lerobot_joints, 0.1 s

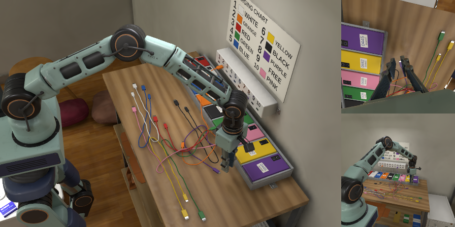R joints 4 60 -27 68 27 56 25, 630 -208 80, 2 -3 -100, -85 -53 0, 19. Torso joints 436. Base. Camera 240 -873 1087, 19 68 -71, 96 -28 -1
{"j1.pos": 4.1, "j2.pos": 60.3, "j3.pos": -26.9, "j4.pos": 68.3, "j5.pos": 27.0, "j6.pos": 55.6, "j7.pos": 24.8, "grip.pos": 14, "t1.pos": 435.6, "forward.pos": 0.0, "left.pos": 0.0, "turn_left.pos": 0.0}

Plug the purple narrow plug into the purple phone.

{"j1.pos": 2.0, "j2.pos": 59.7, "j3.pos": -26.1, "j4.pos": 73.6, "j5.pos": 27.6, "j6.pos": 51.0, "j7.pos": 24.8, "grip.pos": 14, "t1.pos": 435.5, "forward.pos": 0.0, "left.pos": 0.0, "turn_left.pos": 0.0}
